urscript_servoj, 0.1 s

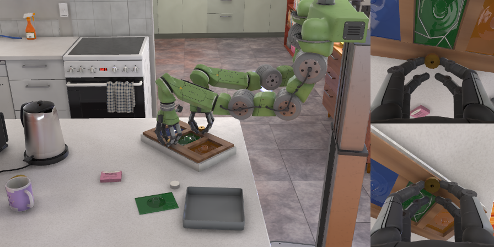R joints -25 -5 83 25 132 131 -22, 503 -2 65, 0 0 -100, -100 2 0, 26, tips 19 -20 147, 18 21 147, -18 13 145, -18 -14 145. L joints -6 23 48 35 50 -135 27, 619 139 67, 0 0 -100, -87 49 0, 26, tips 19 20 147, 18 -21 147, -18 -13 145, -18 14 145. Torso joints 784. Base. Camera 229 1769 918, 17 -89 -42, -98 -19 -1
servoj([-0.4372, -0.0817, 1.4533, 0.4425, 2.3075, 2.2815, -0.3756]) # right
rq_move(203) # right
set_thumb([0.019, -0.020, 0.147]) # right
set_index([0.018, 0.021, 0.147]) # right
set_middle([-0.018, 0.013, 0.145]) # right
set_ring([-0.018, -0.014, 0.145]) # right
servoj([-0.1092, 0.3936, 0.8449, 0.6180, 0.8727, -2.3496, 0.4691]) # left
rq_move(203) # left
set_thumb([0.019, 0.020, 0.147]) # left
set_index([0.018, -0.021, 0.147]) # left
set_middle([-0.018, -0.013, 0.145]) # left
set_ring([-0.018, 0.014, 0.145]) # left
set_torso([0.784])
set_base([0.000, 0.000, 0.0000])

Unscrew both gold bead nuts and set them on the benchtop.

servoj([-0.4411, -0.1300, 1.4808, 0.4750, 2.2959, 2.3008, -0.8715]) # right
rq_move(234) # right
set_thumb([0.018, -0.015, 0.145]) # right
set_index([0.018, 0.011, 0.144]) # right
set_middle([-0.018, 0.011, 0.144]) # right
set_ring([-0.018, -0.011, 0.144]) # right
servoj([-0.1076, 0.3322, 0.9580, 0.5526, 0.8572, -2.3285, 0.9407]) # left
rq_move(233) # left
set_thumb([0.019, 0.016, 0.145]) # left
set_index([0.018, -0.016, 0.145]) # left
set_middle([-0.018, -0.015, 0.145]) # left
set_ring([-0.018, 0.016, 0.145]) # left
set_torso([0.783])
set_base([0.000, 0.000, -0.0001])
